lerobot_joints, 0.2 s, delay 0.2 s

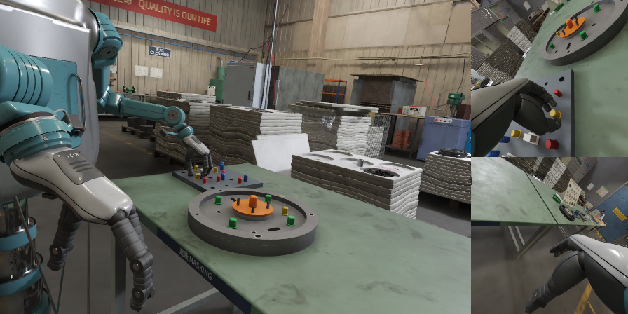R joints 19 11 -11 121 6 -96 15, 473 -206 137, 0 0 -100, 100 0 0, 96, tips 15 -12 123, 21 106 124, 4 106 125. L joints -46 31 42 115 59 -49 -15, 235 513 41, 0 0 -100, -99 -10 0, 24, tips 15 -27 124, 24 -67 125, 7 -67 125. Torso joints 353. Base. Camera 694 -434 342, -31 93 -21, 94 34 9
{"right_j1.pos": 19.2, "right_j2.pos": 11.2, "right_j3.pos": -11.4, "right_j4.pos": 120.5, "right_j5.pos": 5.6, "right_j6.pos": -95.6, "right_j7.pos": 15.5, "right_grip.pos": 100, "right_thumb_x.pos": 15.0, "right_thumb_y.pos": -12.0, "right_thumb_z.pos": 123.1, "right_index_x.pos": 21.2, "right_index_y.pos": 105.6, "right_index_z.pos": 124.3, "right_middle_x.pos": 4.0, "right_middle_y.pos": 106.3, "right_middle_z.pos": 125.3, "left_j1.pos": -45.6, "left_j2.pos": 31.3, "left_j3.pos": 42.3, "left_j4.pos": 115.3, "left_j5.pos": 59.2, "left_j6.pos": -49.0, "left_j7.pos": -15.2, "left_grip.pos": 25, "left_thumb_x.pos": 14.9, "left_thumb_y.pos": -27.5, "left_thumb_z.pos": 124.2, "left_index_x.pos": 24.1, "left_index_y.pos": -66.5, "left_index_z.pos": 125.4, "left_middle_x.pos": 6.6, "left_middle_y.pos": -66.7, "left_middle_z.pos": 125.3, "t1.pos": 352.7, "forward.pos": 0.0, "left.pos": 0.0, "turn_left.pos": 0.0}

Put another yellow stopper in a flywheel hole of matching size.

{"right_j1.pos": 19.2, "right_j2.pos": 11.2, "right_j3.pos": -11.4, "right_j4.pos": 120.5, "right_j5.pos": 5.7, "right_j6.pos": -95.5, "right_j7.pos": 15.5, "right_grip.pos": 100, "right_thumb_x.pos": 15.0, "right_thumb_y.pos": -12.0, "right_thumb_z.pos": 123.1, "right_index_x.pos": 21.2, "right_index_y.pos": 105.6, "right_index_z.pos": 124.3, "right_middle_x.pos": 4.0, "right_middle_y.pos": 106.3, "right_middle_z.pos": 125.3, "left_j1.pos": -45.6, "left_j2.pos": 31.2, "left_j3.pos": 42.2, "left_j4.pos": 115.2, "left_j5.pos": 59.1, "left_j6.pos": -48.8, "left_j7.pos": -15.3, "left_grip.pos": 16, "left_thumb_x.pos": 14.9, "left_thumb_y.pos": -32.5, "left_thumb_z.pos": 124.2, "left_index_x.pos": 24.1, "left_index_y.pos": -61.5, "left_index_z.pos": 125.4, "left_middle_x.pos": 6.6, "left_middle_y.pos": -61.7, "left_middle_z.pos": 125.3, "t1.pos": 352.7, "forward.pos": -0.1, "left.pos": 0.0, "turn_left.pos": 0.0}
